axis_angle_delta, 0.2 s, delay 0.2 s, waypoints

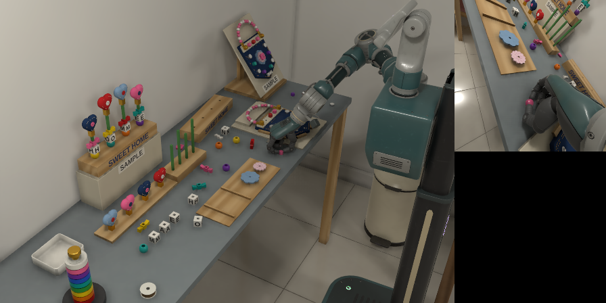R 437 -90 1, 0 0 -100, 81 59 0, 4, tips 18 33 106, 19 60 108, 6 44 71, -10 40 63, -21 39 57. Base. Camera -147 1460 1155, 38 -73 -57, -89 -46 0

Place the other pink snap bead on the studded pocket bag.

position: 0.0 0.0 0.6; rotation: 0.83 -0.46 -0.30 0.3; gripper: 0.0; thumb: 0.0 0.2 -0.1; index: 0.0 -0.4 -0.1; middle: 0.0 0.0 -0.4; ring: 0.0 0.0 -0.3; little: 0.0 0.1 -0.3
base: 0.0 0.0 0.1
